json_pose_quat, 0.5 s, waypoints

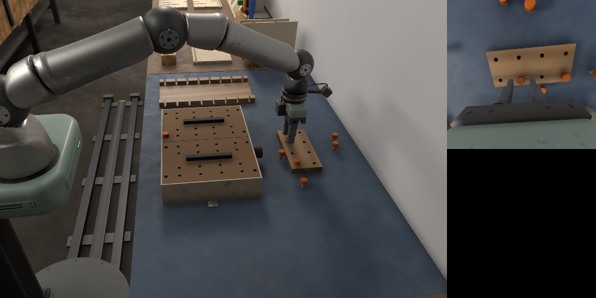R 732 110 808, 0 0 -100, -2 -100 0, 34. Base. Camera 402 -780 1458, 12 79 -60, 99 -14 1
{"arm": {"position": [0.732, 0.110, 0.808], "rotation": [0.002, 1.000, -0.012, -0.001], "gripper": 0.034}, "base": [0.000, 0.000, 0.000]}

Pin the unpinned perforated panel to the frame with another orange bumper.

{"arm": {"position": [0.732, 0.111, 0.796], "rotation": [0.002, 1.000, -0.013, 0.004], "gripper": 0.035}}
